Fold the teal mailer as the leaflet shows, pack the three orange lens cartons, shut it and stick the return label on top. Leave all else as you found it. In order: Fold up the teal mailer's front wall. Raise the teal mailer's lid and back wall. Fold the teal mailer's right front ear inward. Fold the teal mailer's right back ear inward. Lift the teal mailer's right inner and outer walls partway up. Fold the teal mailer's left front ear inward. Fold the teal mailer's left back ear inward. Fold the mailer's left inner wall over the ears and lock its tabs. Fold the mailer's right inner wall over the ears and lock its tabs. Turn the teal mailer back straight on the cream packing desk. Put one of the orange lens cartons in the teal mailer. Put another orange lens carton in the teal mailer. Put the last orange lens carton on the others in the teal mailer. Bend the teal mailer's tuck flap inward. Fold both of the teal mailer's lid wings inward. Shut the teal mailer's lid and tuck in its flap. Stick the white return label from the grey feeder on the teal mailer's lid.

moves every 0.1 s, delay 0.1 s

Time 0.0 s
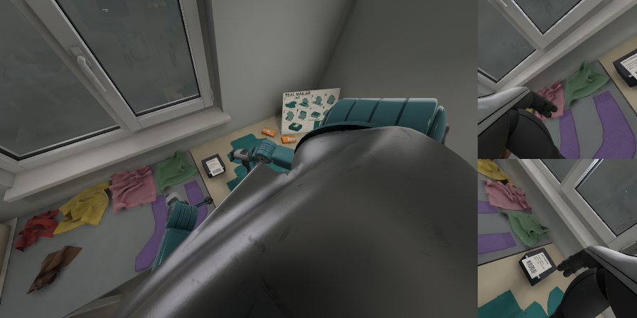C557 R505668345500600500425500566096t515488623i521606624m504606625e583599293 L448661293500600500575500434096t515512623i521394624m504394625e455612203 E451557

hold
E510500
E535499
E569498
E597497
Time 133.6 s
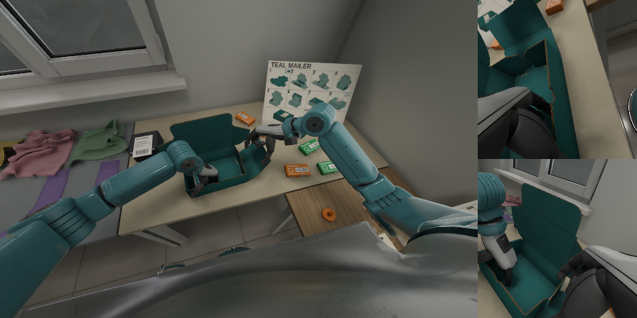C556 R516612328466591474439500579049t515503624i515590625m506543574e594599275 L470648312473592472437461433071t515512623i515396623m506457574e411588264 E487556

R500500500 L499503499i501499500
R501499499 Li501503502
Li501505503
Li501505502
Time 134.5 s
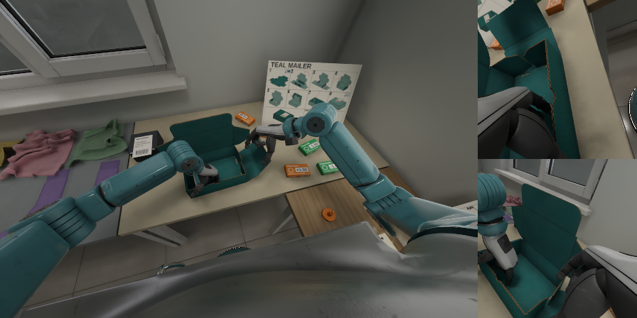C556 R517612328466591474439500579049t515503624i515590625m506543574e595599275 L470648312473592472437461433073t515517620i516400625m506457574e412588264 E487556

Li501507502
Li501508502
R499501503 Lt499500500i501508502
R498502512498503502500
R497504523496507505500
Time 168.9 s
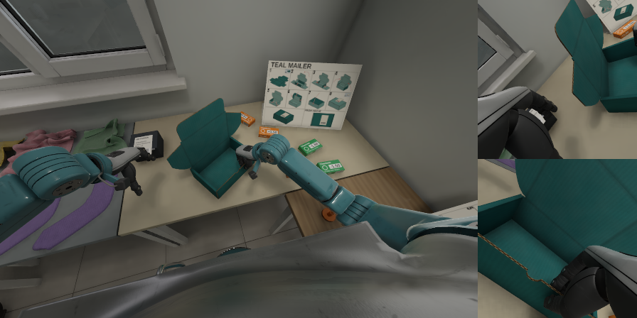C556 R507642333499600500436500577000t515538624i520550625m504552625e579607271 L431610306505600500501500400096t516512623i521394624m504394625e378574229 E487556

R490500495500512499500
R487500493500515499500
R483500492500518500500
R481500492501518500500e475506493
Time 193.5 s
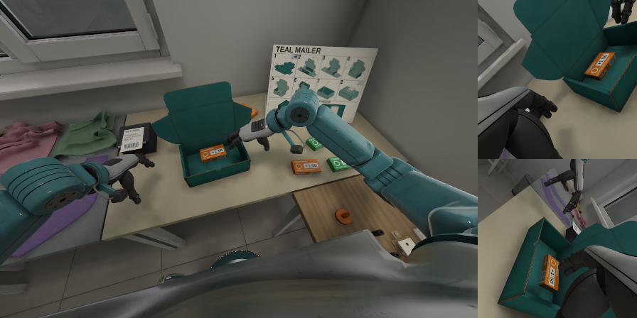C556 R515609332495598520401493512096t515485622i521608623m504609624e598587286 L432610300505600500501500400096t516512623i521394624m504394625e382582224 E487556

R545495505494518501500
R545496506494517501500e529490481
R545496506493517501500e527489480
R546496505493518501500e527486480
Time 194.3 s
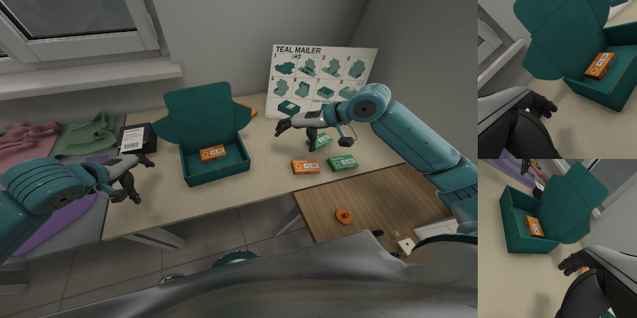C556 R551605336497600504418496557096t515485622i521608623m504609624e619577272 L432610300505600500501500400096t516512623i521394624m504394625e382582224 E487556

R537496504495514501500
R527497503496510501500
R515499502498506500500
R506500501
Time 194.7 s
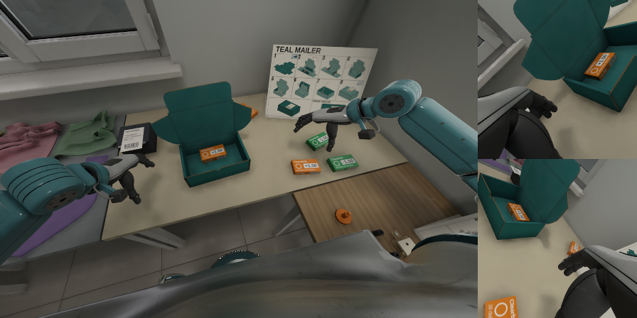C556 R565604337495600497430499571096t515485622i521608623m504609624e626570266 L432610300505600500501500400096t516512623i521394624m504394625e382582224 E487556

hold
hold
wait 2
B503501505
B510503518
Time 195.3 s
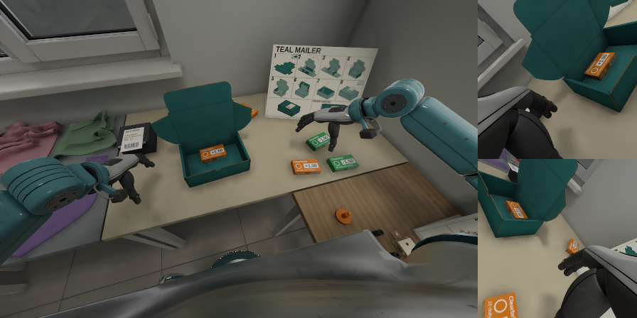C556 R566604337496600497431499572096t515485622i521608623m504609624e627569265 L432610300505600500501500400096t516512623i521394624m504394625e382582224 E487556

B520506536
B529510551
B534512559
B533511559
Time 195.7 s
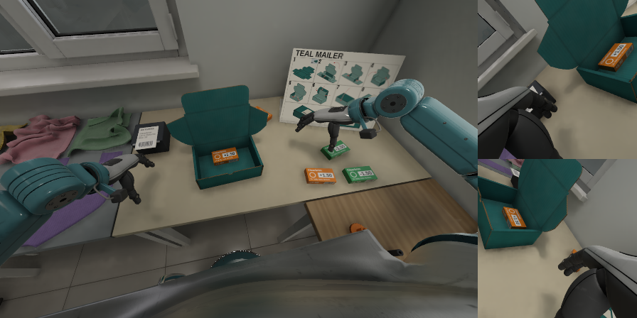C556 R566604337496600497431499572096t515485622i521608623m504609624e624569270 L432610300505600500501500400096t516512623i521394624m504394625e381582222 E487556

B528509551
B520507536
B509503517
hold
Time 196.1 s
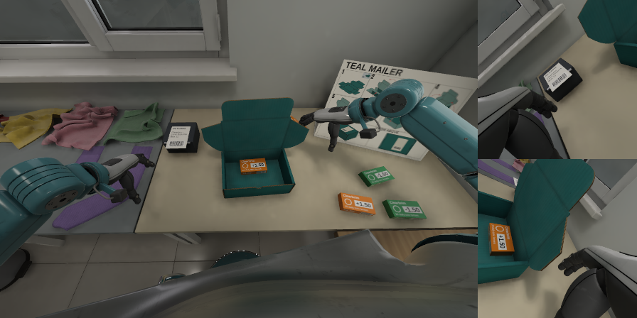C556 R566604337496600497431500572096t515485622i521608623m504609624e627569265 L432610300505600500501500400096t516512623i521394624m504394625e382582223 E487556

hold
hold
hold
hold
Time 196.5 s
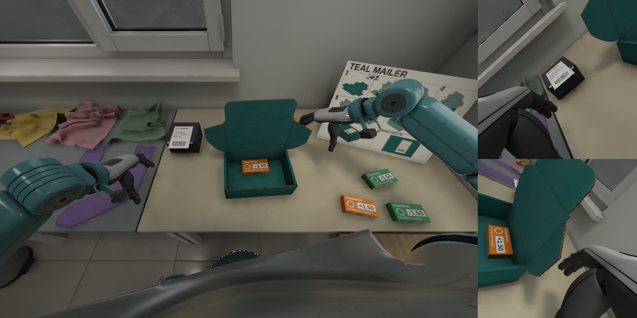C556 R566604337496600497431499572096t515485622i521608623m504609624e626569265 L432610300505600500501500400096t516512623i521394624m504394625e382582224 E487556

hold
hold
hold
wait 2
R509502503501501499500t500496497i500505497m500505497
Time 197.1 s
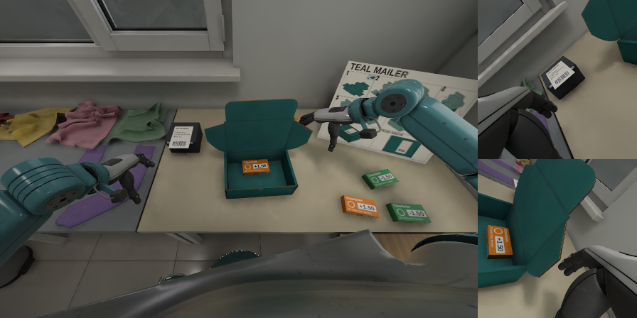C556 R566604337496600497431499572096t515485622i521608623m504609624e627569265 L432610300505600500501500400096t516512623i521394624m504394625e382582224 E487556

R520504506502503497500
R532506509504505495500
R540508512505507494500
R542509517505508493500t500499500
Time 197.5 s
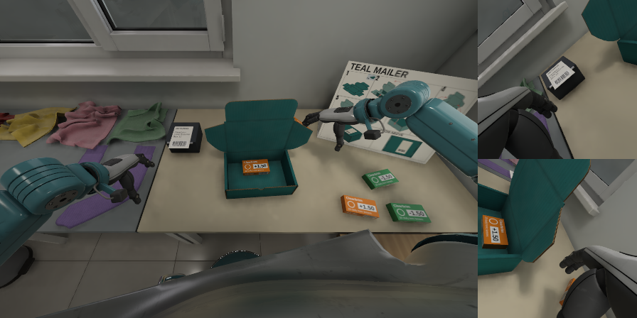C556 R576606340501600501434500575096t515481619i521613620m504614621e629566261 L432610300505600500501500400096t516512623i521394624m504394625e382582224 E487556

R537510524505508493500
R521509534504506494500
R502508541503505495500e481518530
R484505543
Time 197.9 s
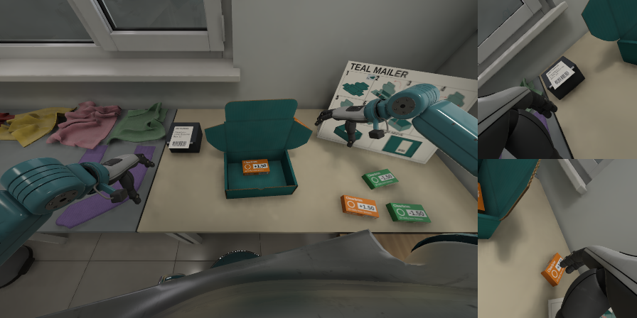C556 R588609350509599506442500581096t515481619i521613620m504614621e628566263 L432610300505600500501500400096t516512623i521394624m504394625e382582224 E487556

R472504540
R467502538
R468501536
R474501529
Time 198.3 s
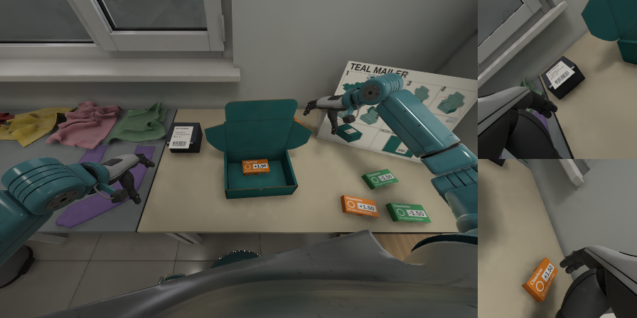C556 R578611369511599507444501583096t515481619i521613620m504614621e612577283 L432610300505600500501500400096t516512623i521394624m504394625e382582224 E487556

R482501520
R491500510
R497500503501500500500
hold
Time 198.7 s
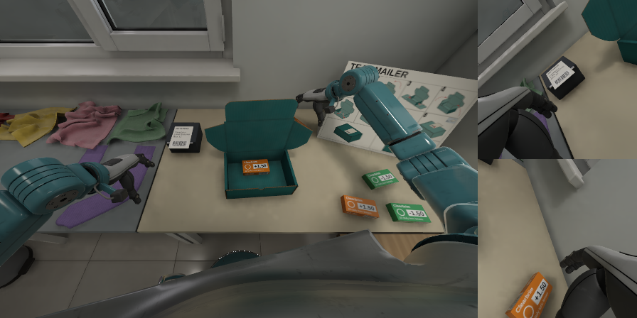C556 R571612376512599507444501583096t515481619i521613620m504614621e606578288 L432610300505600500501500400096t516512623i521394624m504394625e382582224 E487556

hold
hold
hold
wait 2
R498509505
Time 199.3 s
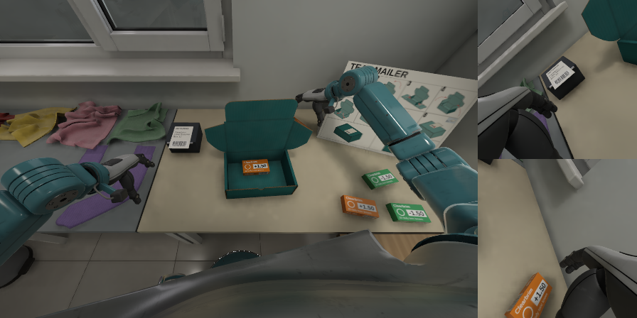C556 R571612376511599508444500583096t515481619i521613620m504614621e606578288 L432610300505600500501500400096t516512623i521394624m504394625e382582224 E487556

R496519510
R494528514500499500500
R494533516
R496533512
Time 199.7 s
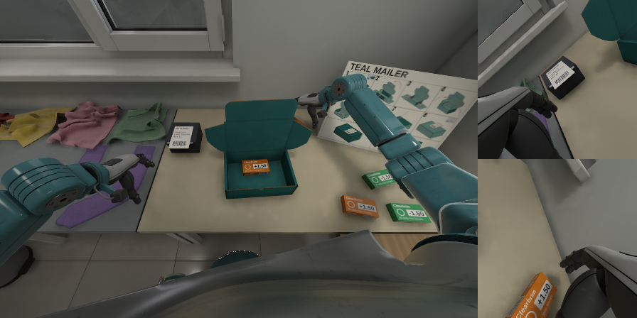C556 R570620380511599507443500582096t515480619i521613620m504614621e602580290 L432610300505600500501500400096t516512623i521394624m504394625e382582224 E487556

R499530508
R501526503
R502521502
R502513501
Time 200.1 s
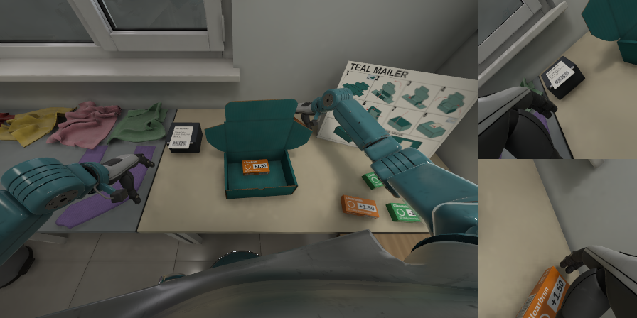C556 R569633383511599507443500582096t515480619i521613620m504614621e596583292 L432610300505600500501500400096t516512623i521394624m504394625e382582224 E487556

hold
R500500500
hold
hold
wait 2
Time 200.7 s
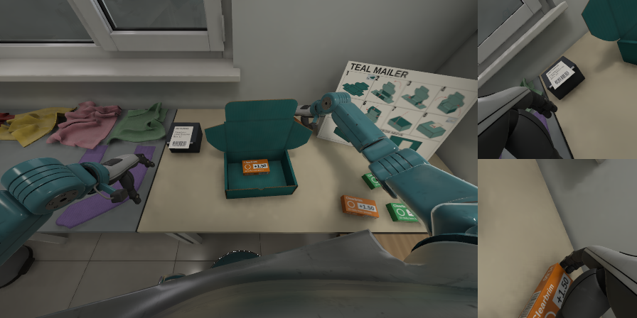C556 R570634383511599508443500582096t515480619i521613620m504614621e596584292 L432610300505600500501500400096t516512623i521394624m504394625e382582224 E487556

hold
Rm500499500
Rt500506504i500494504m500493504
Rt500511505i500489505m500488504
Rt500512505i500486505m500488503
Rt500510502i500489502m500495500
Rt500508503i500498501m500503500
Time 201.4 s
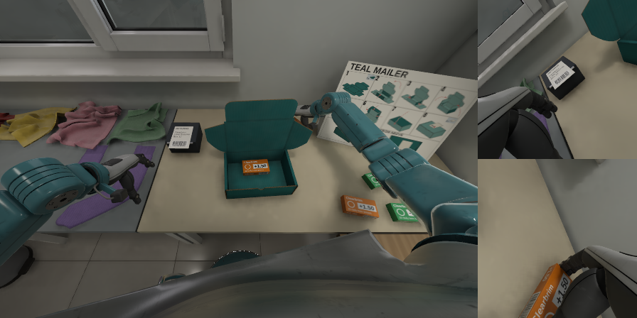C556 R570634384511599508443500582096t515486622i521605625m504603625e596583292 L432610300505600500501500400096t516512623i521394624m504394625e382582224 E487556

hold
Rt501507502i500496502m500499501
Rt501511503i500490503m500495501
hold
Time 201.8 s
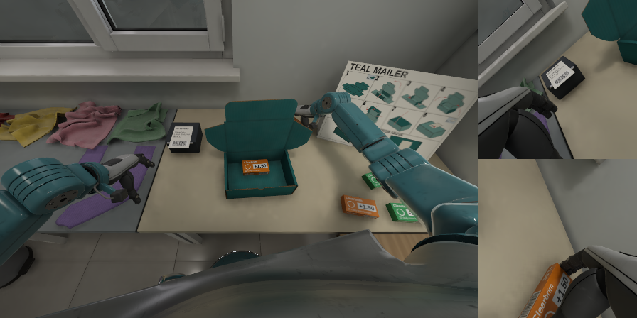C556 R570634383511599508443500582096t515488623i521604625m504602626e596583292 L432610300505600500501500400096t516512623i521394624m504394625e382582224 E487556

Rt501511503
Rt501513503i499491502m500498500
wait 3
R500494500t501514503i500492502m500497500
R500482500
R500469501t501516503i500490502m500495500
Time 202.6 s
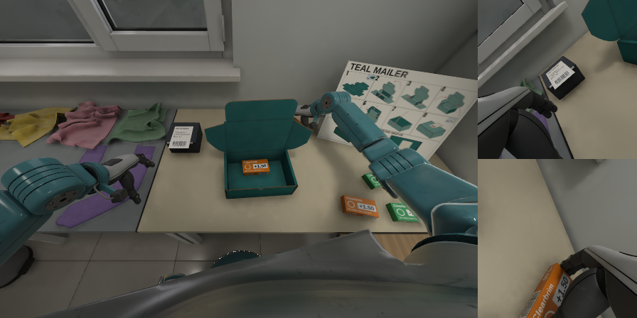C556 R570633383511599507443500582096t515490624i521603625m504602626e597583292 L432610300505600500501500400096t516512623i521394624m504394625e382582224 E487556

R500460500
R502456497t500517504i499488503
R505456494
R512467483t500519504i500487503m500494501
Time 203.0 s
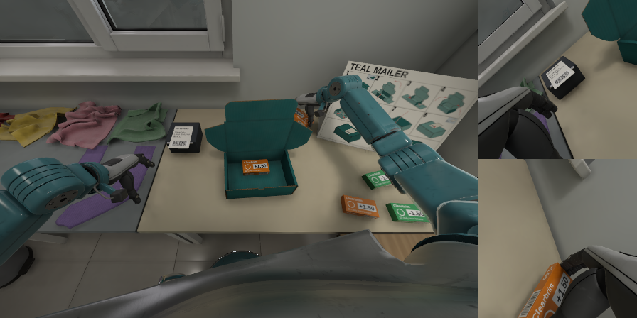C556 R570616383511599508443500582096t516490624i521603625m504602625e601578292 L432610300505600500501500400096t516512623i521394624m504394625e382582224 E487556

R522484469
R530496458
R533500456
R531501455
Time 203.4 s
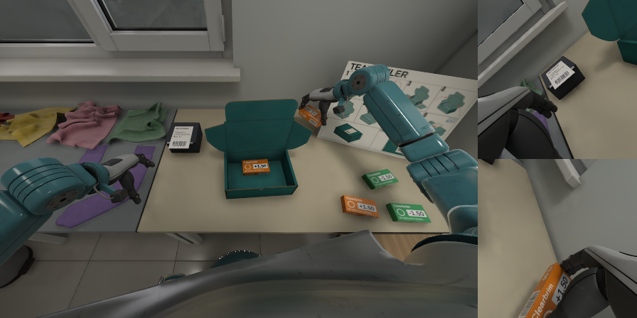C556 R580609369511599508443500582096t515490623i521602625m504602626e616575279 L432610300505600500501500400096t516512623i521394624m504394625e382582224 E487556

R529501454500499500500
R521500454500497500500e536462458
R508500456499494500500e524474463
R498500458499492500500e510501465
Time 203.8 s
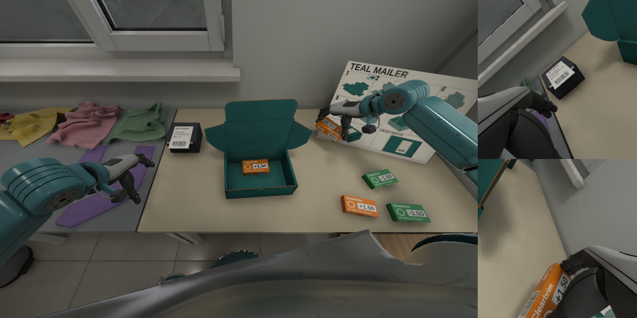C556 R590610353512599509442499581096t515490623i521602625m504602626e628566264 L432610300505600500501500400096t516512623i521394624m504394625e382582224 E487556

R489501457499490501500e502516466
R480501455499488500500e499517468
R472501455499486500500e498513474
R467501457499485500500
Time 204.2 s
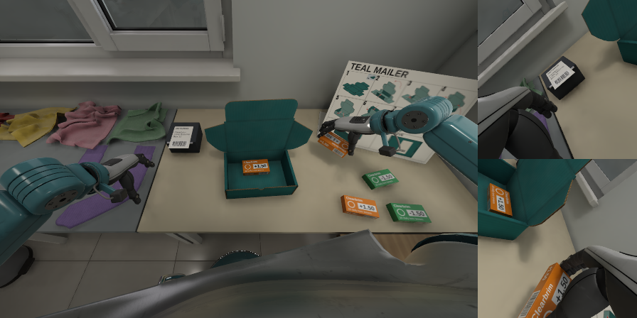C556 R584610332510599511429500570096t515490623i521602625m504602626e630570248 L432610300505600500501500400096t516512623i521394624m504394625e382582224 E487556

R463501461499484500500
R459501466500483500500
R455502475500482501500
R453502484499481501500
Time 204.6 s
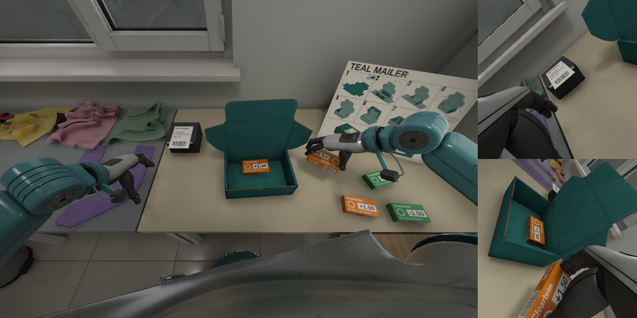C556 R567610317508599513414500551096t515490623i521602625m504602626e630570247 L432610300505600500501500400096t516512623i521394624m504394625e382582224 E487556

R454502491499482500500e498491539
R455502494500483500500e486513536
R452501493500483501500e474532534
R447500491500482501500e466539535
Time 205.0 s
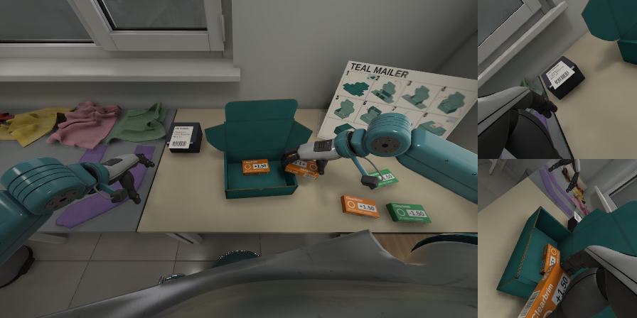C556 R548611313505599514404501528096t515490623i521602625m504602626e625574262 L432610300505600500501500400096t516512623i521394624m504394625e382582224 E487556

R446499489500481501500e460537535
R447499488500481501500
R455507494500484501500i499488503m500493501
R466520502500488500500
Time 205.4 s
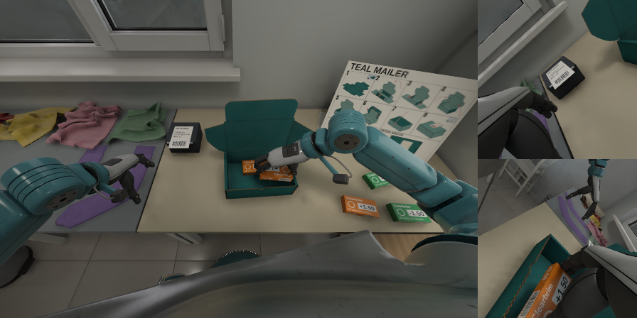C556 R526611308500599514400500501096t515490623i521602625m504602626e608588275 L432610300505600500501500400096t516512623i521394624m504394625e382582224 E487556

R480531506499493500500
R492536507
R499535504
R501532502501500501500
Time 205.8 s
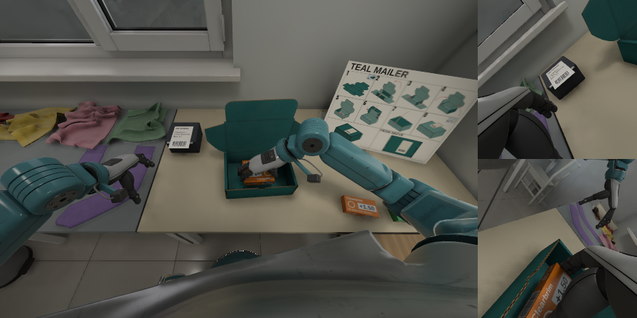C556 R519622310500599513400501493096t515490623i521604625m504602626e603592276 L432610300505600500501500400096t516512623i521394624m504394625e382582224 E487556

R501525501
R500517500
R500509500
hold
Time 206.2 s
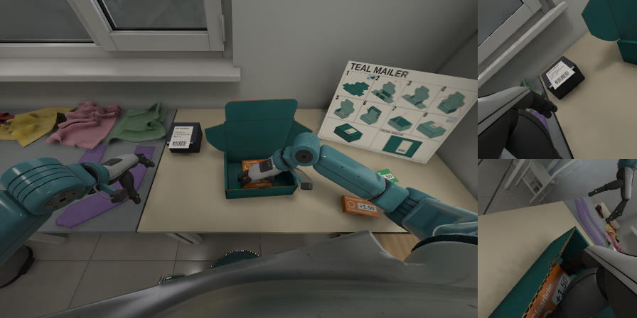C556 R519633311499599514400500493096t515489623i521604625m504601626e603594272 L432610300505600500501500400096t516512623i521394624m504394625e382582224 E487556

hold
hold
R500500500
hold
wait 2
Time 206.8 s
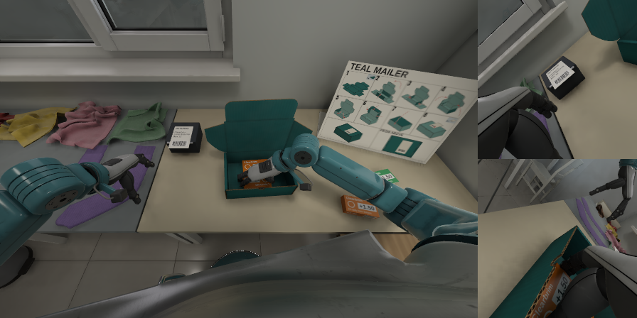C556 R519633311499599514400500493096t515490623i521603625m504601626e603594272 L432610300505600500501500400096t516512623i521394624m504394625e382582224 E487556

R500500500500500500500
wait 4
Rt500511503i500493502m500496500
Rt500501500i500499500m500499500
Rt500499500i500501500m500501500
Rm500502500
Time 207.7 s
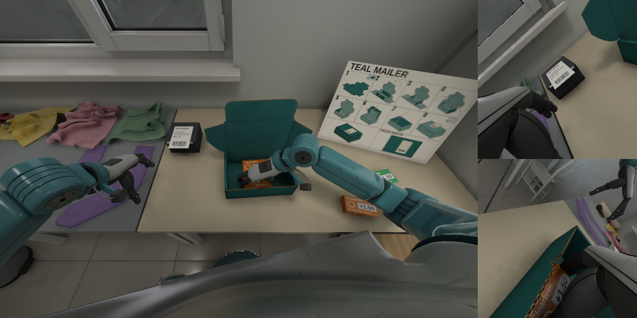C556 R519633311499599514400500493096t515488623i521604625m504602626e603594272 L432610300505600500501500400096t516512623i521394624m504394625e382582224 E487556

Rt500499500i500502500m500503500
Rt500499499i500502499m500503499
Rt500497498i500503498m500504498
Rt500497499i500504498
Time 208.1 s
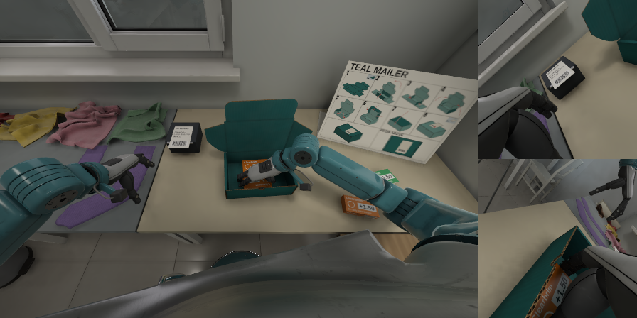C556 R518633311499599514400500493096t515485622i521606624m504605625e603594272 L432610300505600500501500400096t516512623i521394624m504394625e382582224 E487556

Rt500498499m500503499
Rt501500500i500505497
Rt500502500i500505496
Rt500502501i500505496
